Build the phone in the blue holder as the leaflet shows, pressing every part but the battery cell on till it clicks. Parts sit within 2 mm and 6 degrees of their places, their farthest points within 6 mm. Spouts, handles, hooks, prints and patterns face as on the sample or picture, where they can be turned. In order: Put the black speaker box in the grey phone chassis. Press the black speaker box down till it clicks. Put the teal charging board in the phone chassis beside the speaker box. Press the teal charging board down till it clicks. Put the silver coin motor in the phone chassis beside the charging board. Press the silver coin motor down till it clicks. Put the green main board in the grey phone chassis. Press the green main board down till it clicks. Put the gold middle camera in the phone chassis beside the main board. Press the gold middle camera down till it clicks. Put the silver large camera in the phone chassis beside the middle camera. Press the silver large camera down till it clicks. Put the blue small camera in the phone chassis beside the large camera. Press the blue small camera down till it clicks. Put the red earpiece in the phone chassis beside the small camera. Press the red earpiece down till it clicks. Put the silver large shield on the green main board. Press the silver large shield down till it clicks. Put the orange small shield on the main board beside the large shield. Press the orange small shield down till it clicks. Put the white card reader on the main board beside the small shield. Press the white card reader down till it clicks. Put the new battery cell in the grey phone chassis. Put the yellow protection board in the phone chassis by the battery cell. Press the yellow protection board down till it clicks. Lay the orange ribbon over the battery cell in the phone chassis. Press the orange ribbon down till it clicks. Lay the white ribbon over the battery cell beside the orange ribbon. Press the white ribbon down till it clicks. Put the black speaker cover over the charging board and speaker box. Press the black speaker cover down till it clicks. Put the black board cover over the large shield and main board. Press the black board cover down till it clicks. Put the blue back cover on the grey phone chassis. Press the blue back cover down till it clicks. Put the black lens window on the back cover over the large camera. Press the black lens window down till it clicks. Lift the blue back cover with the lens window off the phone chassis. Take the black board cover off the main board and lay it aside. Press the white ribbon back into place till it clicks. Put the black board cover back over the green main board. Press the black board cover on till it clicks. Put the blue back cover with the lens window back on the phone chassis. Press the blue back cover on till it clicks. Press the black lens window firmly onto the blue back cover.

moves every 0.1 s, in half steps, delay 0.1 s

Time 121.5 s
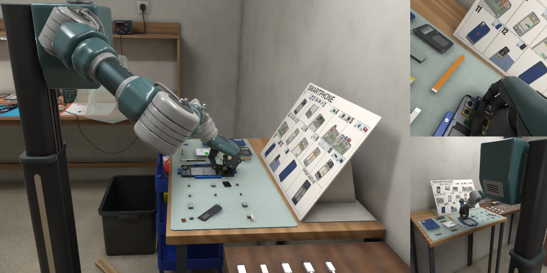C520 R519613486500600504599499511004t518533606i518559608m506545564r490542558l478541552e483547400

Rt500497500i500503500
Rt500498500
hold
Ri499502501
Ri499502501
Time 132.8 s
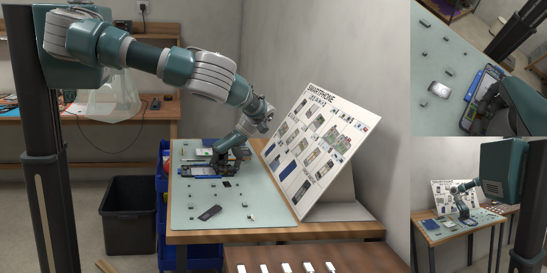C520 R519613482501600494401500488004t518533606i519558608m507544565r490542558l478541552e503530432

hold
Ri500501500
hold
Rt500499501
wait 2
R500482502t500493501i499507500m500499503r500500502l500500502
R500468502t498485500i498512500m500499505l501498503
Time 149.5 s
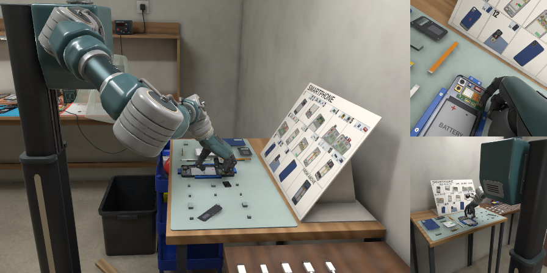C520 R510610478486598513599513508038t515511614i515583614m507544574r490540566l478540559e476543390

R496528501499500508500
R494526501
hold
Ri499505504
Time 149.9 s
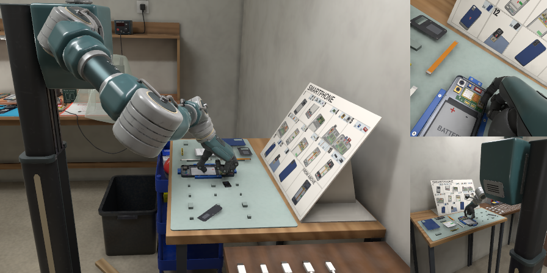C520 R511611478485598513599514508037t515511614i516580612m507544574r490540566l478540559e476544390

Ri498506505
Ri498507506
R488508500i499508506
R488486500i499509506
R491476504499494506500i499509504
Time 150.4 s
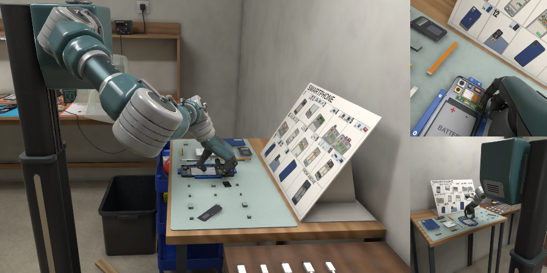C520 R511610478485598513599514508038t515511614i515581615m507544574r490540566l478540559e476544390

R495480515499482504500
R492486535500464498500i500498498
R488494555499442494500i501495497e525486519
R485498570501428492500e532484526
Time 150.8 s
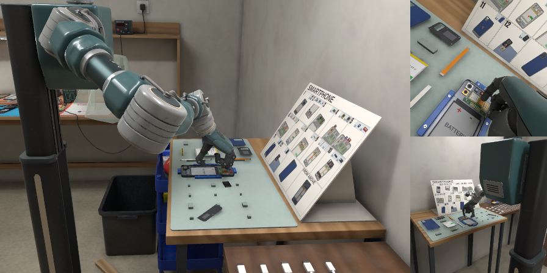C520 R509607482482598510596515524040t515511614i514587617m507544574r490540566l478540559e478542390

R486498577503420492500e537482531
R484500576505418493500e539482540
R484498574505418493500
R484498576507418493500
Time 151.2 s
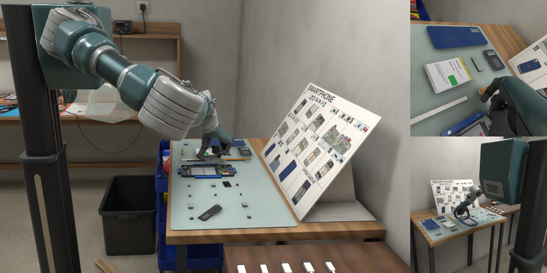C520 R507607497484599502569510572039t515511614i515584615m507544574r490540566l478540559e485539397

R484498576507416495500
R486502577509418496500
R486504575509420498500
R486506563509432498500
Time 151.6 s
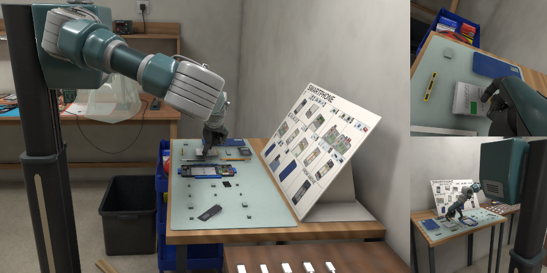C520 R505607512487599498519504598039t515511614i515584615m507544574r490540566l478540559e495533410

R487504546506450499500
R489504526504470501500
hold
hold
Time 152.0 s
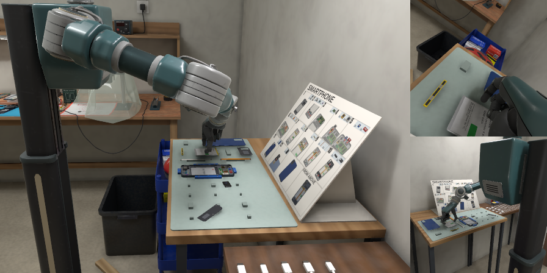C520 R503608520488599498487501599039t515511614i515584615m507544574r490540566l478540559e499535421

hold
hold
R498508502500500498500
R498514500
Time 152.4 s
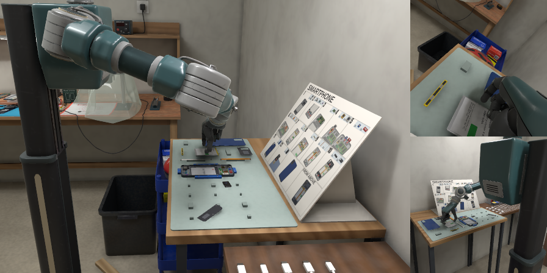C520 R503608520488599498487500599039t515511614i515584615m507544574r490540566l478540559e499535422

R498516500
R500512502
hold
hold
